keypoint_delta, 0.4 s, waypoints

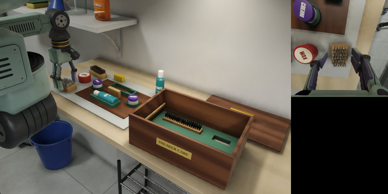R -310 421 853, 0 100 0, -53 0 -85, 69. Base. Camera 462, 1 49 87, 100 -3 0

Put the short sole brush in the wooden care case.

R500500500472500454529500546 B500500500
